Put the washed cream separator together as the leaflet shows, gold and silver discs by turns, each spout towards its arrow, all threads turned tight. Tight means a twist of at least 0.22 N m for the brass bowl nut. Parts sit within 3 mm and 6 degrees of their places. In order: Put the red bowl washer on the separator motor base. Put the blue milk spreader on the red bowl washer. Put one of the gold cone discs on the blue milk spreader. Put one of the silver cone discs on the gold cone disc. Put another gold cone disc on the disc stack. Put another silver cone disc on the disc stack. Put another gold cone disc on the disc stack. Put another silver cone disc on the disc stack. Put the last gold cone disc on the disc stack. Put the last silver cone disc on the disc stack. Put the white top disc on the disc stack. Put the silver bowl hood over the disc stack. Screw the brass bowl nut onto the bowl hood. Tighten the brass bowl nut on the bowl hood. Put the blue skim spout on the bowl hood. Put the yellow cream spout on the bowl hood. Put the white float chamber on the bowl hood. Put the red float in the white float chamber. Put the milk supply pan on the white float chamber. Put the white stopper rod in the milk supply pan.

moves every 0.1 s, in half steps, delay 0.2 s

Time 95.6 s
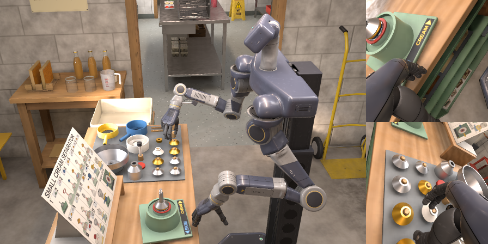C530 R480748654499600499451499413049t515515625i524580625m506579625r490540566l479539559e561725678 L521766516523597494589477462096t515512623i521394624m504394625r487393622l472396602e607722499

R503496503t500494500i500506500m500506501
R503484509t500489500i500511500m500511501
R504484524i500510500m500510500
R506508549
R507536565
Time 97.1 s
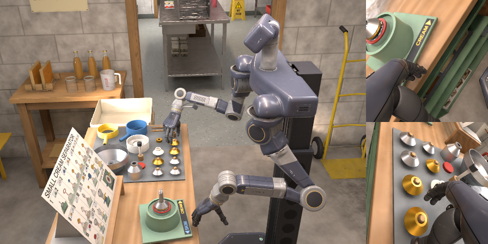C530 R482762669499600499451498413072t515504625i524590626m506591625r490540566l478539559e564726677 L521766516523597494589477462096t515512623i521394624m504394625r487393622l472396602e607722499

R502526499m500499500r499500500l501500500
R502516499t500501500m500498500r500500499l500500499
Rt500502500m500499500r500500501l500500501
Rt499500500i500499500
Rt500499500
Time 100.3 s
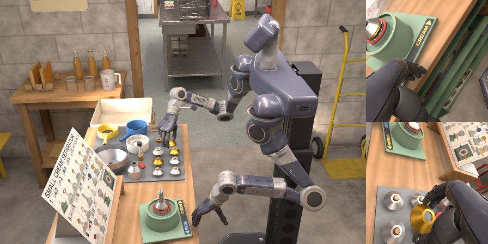C530 R478738617500600499451499413053t515512625i524580626m506580626r490540564l479539558e546725674 L521766516523597494589477462096t515512623i521394624m504394625r487393622l472396602e607722499

R494468375e409476467
R494470375e408470457
R492472376
R492474376
R494476375
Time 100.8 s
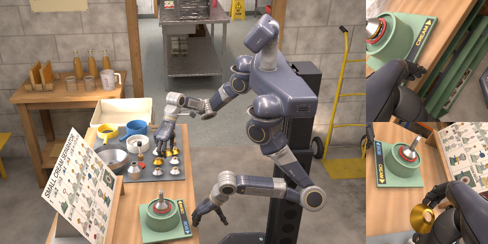C530 R476730586500600499451499413053t515512625i524580626m506580626r490540564l479539558e526719667 L521766516523597494589477462096t515512623i521394624m504394625r487393622l472396602e608722499

R492478376e430458418
R492480376e439456413
R492484376e451458405
R492490376e463460401
R490500381e476464403
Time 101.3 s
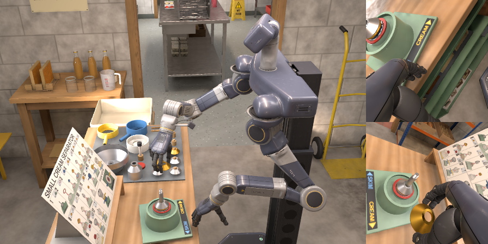C530 R474724551500600499451499413053t515512625i524580626m506580626r490540564l479539558e505708646 L521766515523597494589477462096t515512623i521394624m504394625r487393622l472396602e608722499

R492512393e490472413
R495528434
R496538476
R497528499
R499510504
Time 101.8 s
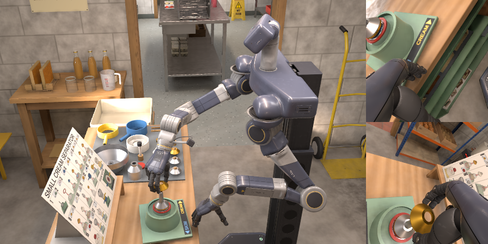C530 R472728525500600499451499413053t515512625i524580626m506580626r490540564l479539558e500700622 L521766515523597494589477462096t515512623i521394624m504394625r487393622l472396602e608722499

hold
hold
hold
hold
R502498506
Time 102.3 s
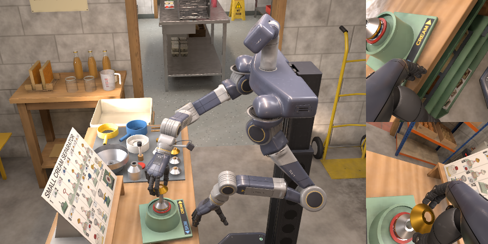C530 R472730525499600499451499413053t515512625i524580626m506580626r490540564l479539558e500701622 L521766515523597494589477462096t515512623i521394624m504394625r487393622l472396602e608722499

hold
R501498504
hold
hold
R501514502
R501532504
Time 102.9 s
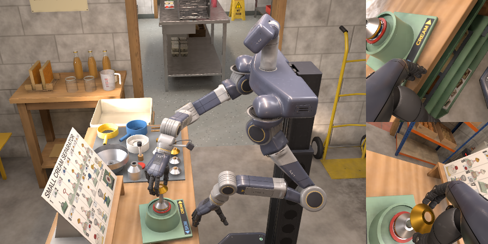C530 R472730525499600499451499413053t515512625i524580626m506580626r490540564l479539558e500701622 L521766515523597494589477462096t515512623i521394624m504394625r487393622l472396602e608722499

R503546503
R503552503
R503554501
R501550502
R503536501
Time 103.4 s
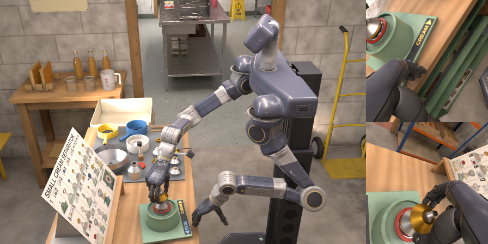C530 R472741525499600499451499413053t515512625i524580626m506580626r490540564l479539558e503706623 L521766515523597494589477462096t515512623i521394624m504394625r487393622l472396602e608722499

R503524503
hold
hold
R501498502
hold
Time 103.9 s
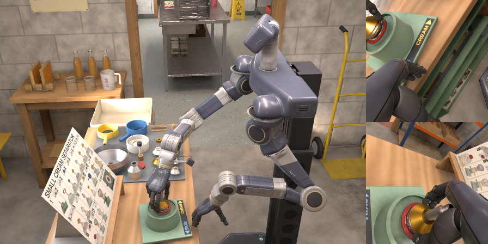C530 R472748525499600499451499413053t515512625i524580626m506580626r490540564l479539558e505710624 L521766515523597494589477462096t515512623i521394624m504394625r487393622l472396602e608722499

Rt501502500
Rt500501500
Rt500499500i500501500m500501500
Rt500498500i500503500m500503500
Rt500496500i500504500m500504500
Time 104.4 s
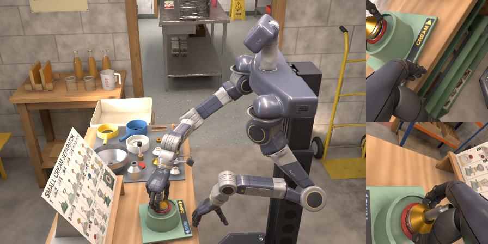C530 R472748525499600499451499413054t515512625i524580626m506580626r490540564l479539558e505710624 L521766515523597494589477462096t515512623i521394624m504394625r487393622l472396602e608722499

Rt500494500i500507500m500507500
Rt500493500i500508500m500508500r500500501l500500501
Rr500500502
Rl500500502
hold
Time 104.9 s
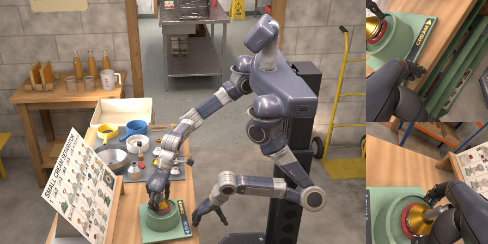C530 R472748525499600499451499413070t515504625i524589626m506589626r490540564l478539558e505710624 L521766515523597494589477462096t515512623i521394624m504394625r487393622l472396602e608722499

Rr500500501
hold
R503496501
R503476501e489486499
R503454501
R501430504
R503414508
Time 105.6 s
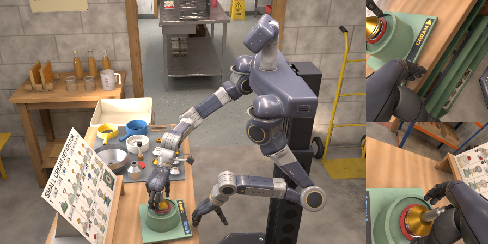C530 R472745525499600499451499413073t515503625i524591626m506591626r490540566l478539560e505708624 L521766515523597494589477462096t515512623i521394624m504394625r487393622l472396602e608722499

R505410534
R508420569e484480547
R513450601
R515482621
R516508630
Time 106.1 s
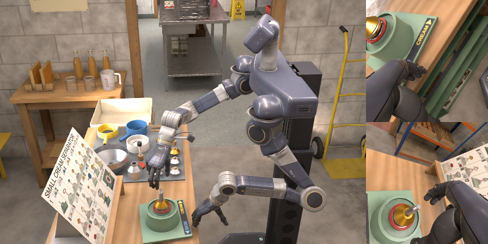C530 R473723538499600498451498413073t515503625i524591626m506591626r490540566l478539560e500703633 L521766515523597494589477462096t515512623i521394624m504394625r487393622l472396602e608722499

R516522630e550544599
R518530629e566546596
R519536626e580548587
R518542625e592548575
R516548623e603546563
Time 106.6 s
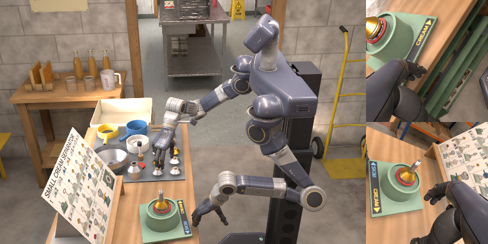C530 R477729573499600498451498413073t515503625i524591626m506591626r490540566l478539560e516716659 L521766515523597494589477462096t515512623i521394624m504394625r487393622l472396602e608722499

R515552621
R516554619
R515560615
R514564611e603528506
R514570605e591520495
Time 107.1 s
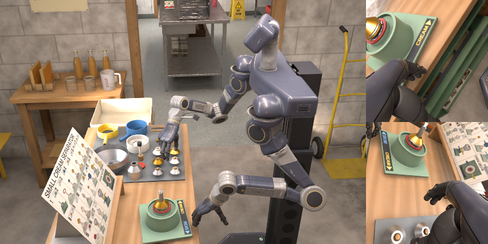C530 R480741602499600498451498413073t515503625i524591626m506591626r490540566l478539560e541726670 L521766516523597494589477462096t515512623i521394624m504394625r487393622l472396602e608722499

R513574595e577518485
R509572565e554514480
R507566534e534512480
R504556511
R501544502
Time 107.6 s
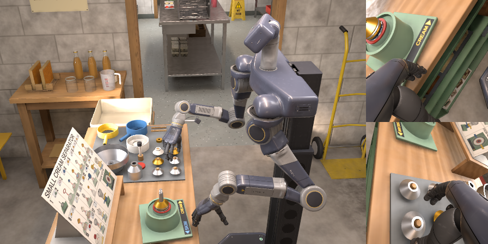C530 R483762626499600498451498413073t515503625i524591626m506591626r490540566l478539560e565733666 L521766516523597494589477462096t515512623i521394624m504394625r487393622l472396602e607722499

R502524499
hold
hold
hold
hold
hold
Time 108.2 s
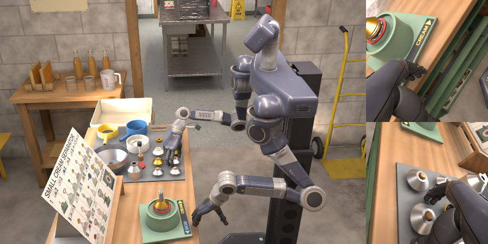C530 R483768626499600499451498413073t515503625i524591626m506591626r490540566l478539560e567734663 L521766516523597494589477462096t515512623i521394624m504394625r487393622l472396602e607722499

hold
R501500497
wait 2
R503498501
Rt500503500i500497500m500496500
Rt500511500i500489500m500488500
hold
Rt500508500i500496500m500495500
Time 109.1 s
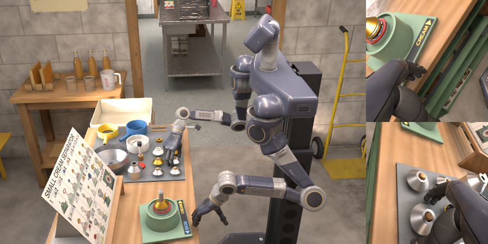C530 R483768626499600499451498413069t515505625i524589626m506588626r490540566l478539560e567734663 L521766516523597494589477462096t515512623i521394624m504394625r487393622l472396602e607722499

Rt500502500i500497500m500498500
Rt500499500i500499500r500500499l501500499
Rr500500498
Rt500501499i500499499m500498499l500501498
hold
Rt500503500i500499500r500500499l500500499
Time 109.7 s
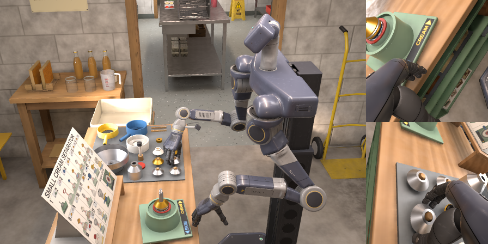C530 R483768626499600499451498413055t515511625i524580626m506580626r490540565l479539559e567734663 L521766516523597494589477462096t515512623i521394624m504394625r487393622l472396602e607722499

Rm500498500
hold
hold
R502476499i500499500
R501452496
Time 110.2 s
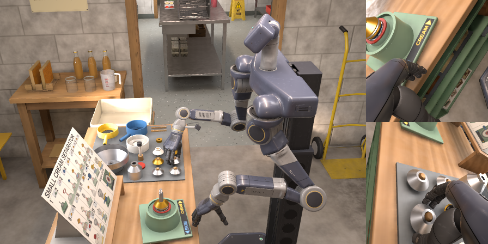C530 R483768626499600499451498413053t515511625i524580625m506579625r490540564l479539557e567734663 L521766516523597494589477462096t515512623i521394624m504394625r487393622l472396602e607722499

R499430471500498500500
R494418439500496500500
R492420412500494500500
R489428396500492500500e403470520
R489438386500490500500e391464507
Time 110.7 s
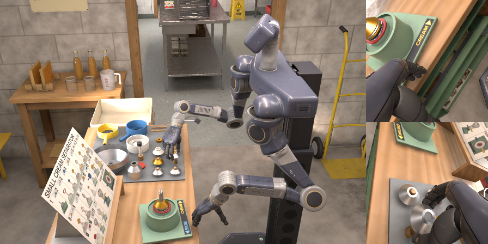C530 R483754620499600499452499412053t515511625i524579625m506579625r490540564l479539557e560731668 L521766516523597494589477462096t515512623i521394624m504394625r487393622l472396602e607722499

R488444382498492501500e389464489
R489448379498492501500e389462470
R489452379498492501500e390456455
R489456379498490501500
R489458377498490501500
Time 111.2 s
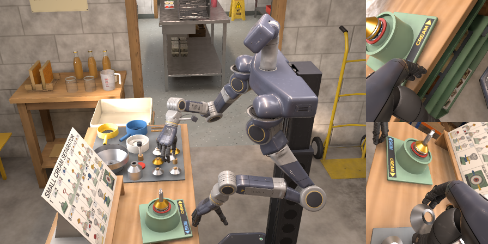C530 R479738589500600499459499409053t515511625i524579625m506579625r490540564l479539557e530722667 L521766516523597494589477462096t515512623i521394624m504394625r487393622l472396602e608722499

R488462375500492500500
R486466376500492500500
R486472376498490501500e442446408
R488480375498490501500
R487492380499492503500
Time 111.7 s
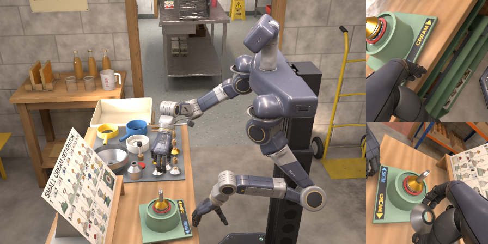C530 R475727555501600500467500406053t515511625i524579625m506579625r490540564l479539557e505708646 L521766515523597494589477462096t515512623i521394624m504394625r487393622l472396602e608722499

R487508392499492503500
R490528434
R496540474498498501500
R498532501
hold
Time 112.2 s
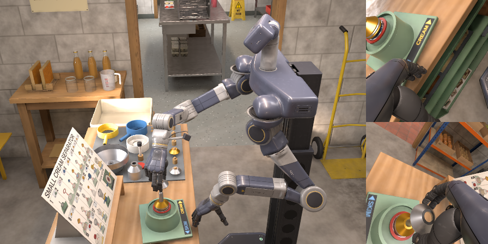C530 R472726525501600500475500403053t515511625i524579625m506579625r490540564l479539557e499698622 L521766515523597494589477462096t515512623i521394624m504394625r487393622l472396602e608722499

hold
R501500502
hold
R501502502
R499506503
